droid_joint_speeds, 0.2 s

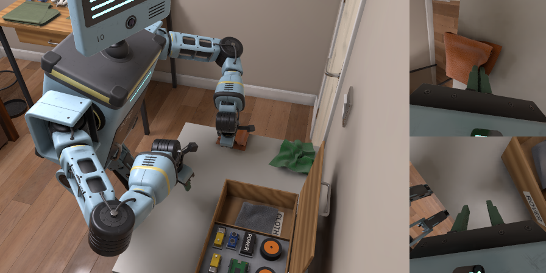R joints 109 49 -103 141 69 -68 25, 321 -130 116, 8 24 -97, 94 -34 0, 40. L joints 99 31 -107 108 66 -99 83, 411 212 20, 1 47 -88, 1 -88 -47, 3. Torso joints 437. Base. Camera 642 -878 1096, -22 69 -69, 96 29 -2

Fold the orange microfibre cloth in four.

[0.00, 0.00, 0.00, 0.00, 0.00, 0.00, 0.00, 0.64, 0.00, 0.05, -0.01, 0.01, -0.03, 0.02, -0.03, 1.00, 0.000, 0.000, 0.000, 0.00]
